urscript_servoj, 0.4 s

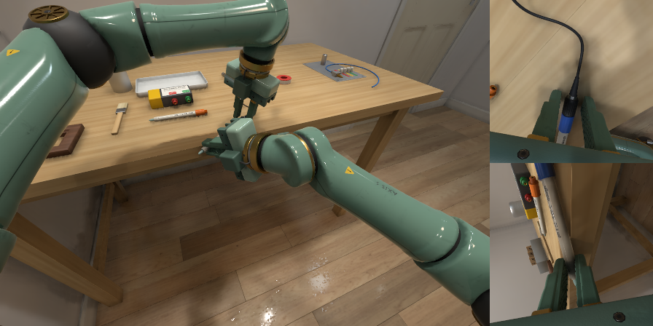R joints 97 -1 -74 89 -127 41 -97, 563 261 8, 14 93 -34, -2 -34 -94, 11. L joints 136 31 -102 76 136 -123 78, 694 250 19, 6 25 -97, -12 -96 -26, 25. Torso joints 46. Camera 297 38 273, 65 34 -68, 46 -89 0
servoj([1.6912, -0.0144, -1.2936, 1.5566, -2.2168, 0.7115, -1.6974]) # right
rq_move(230) # right
servoj([2.3782, 0.5345, -1.7843, 1.3212, 2.3700, -2.1476, 1.3529]) # left
rq_move(197) # left
set_torso([0.046])

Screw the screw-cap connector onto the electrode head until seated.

servoj([1.6914, -0.0164, -1.2938, 1.5547, -2.2206, 0.7149, -1.6923]) # right
rq_move(255) # right
servoj([2.3131, 0.6280, -1.6650, 1.2731, 2.4330, -2.0592, 1.2054]) # left
rq_move(237) # left
